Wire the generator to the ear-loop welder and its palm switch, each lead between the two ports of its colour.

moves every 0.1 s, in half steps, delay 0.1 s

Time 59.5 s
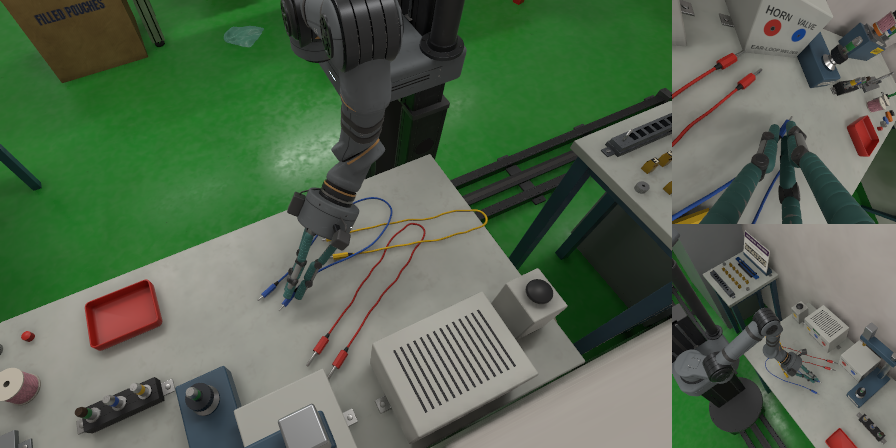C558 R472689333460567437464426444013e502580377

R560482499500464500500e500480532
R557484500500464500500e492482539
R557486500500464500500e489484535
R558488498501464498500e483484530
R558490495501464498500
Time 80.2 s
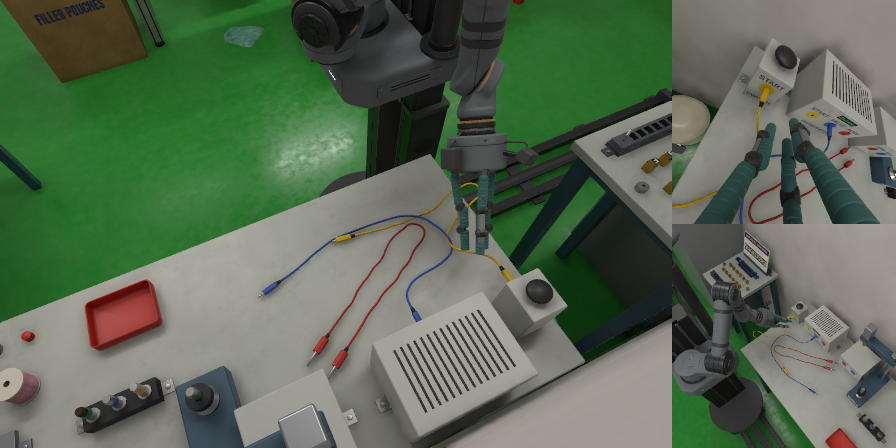C558 R552675349499569427499427431025e539568409

R447504516502538501500
R449504517501538503500
R449504517499540502500
R449504517499540502500
R449504517500538500500
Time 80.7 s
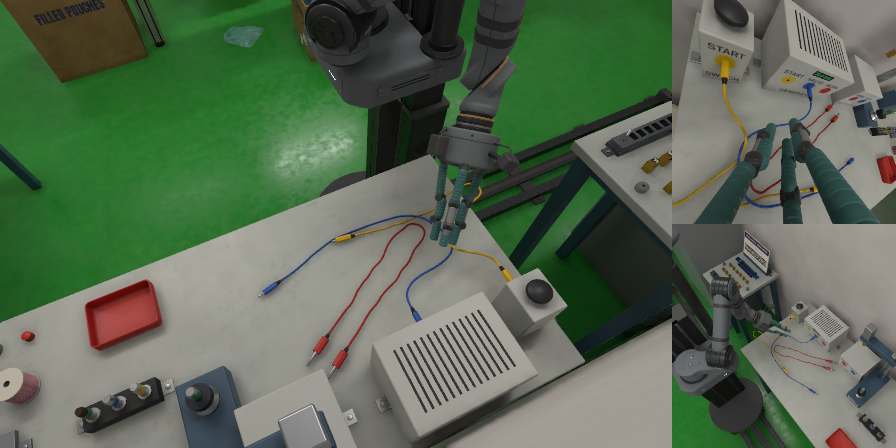C558 R538676353473569432474427436025e545568409

R449504517500538500500
R447504516500538500500
R450504516502538501540
R450504516501538503540
R449504517499538502540
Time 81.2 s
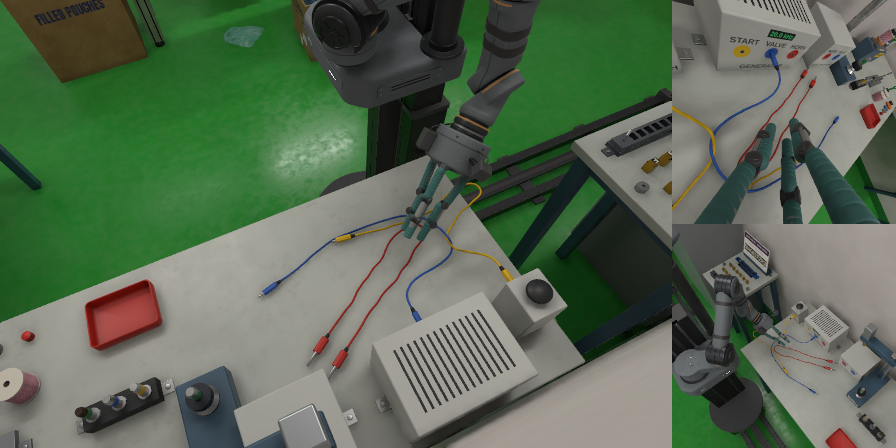C558 R524677358452569446453428449027e547569404

R447504516500538500500
R447504516500538500500
R447504516500538500500
R450504516500536500500
R458502513500532500500
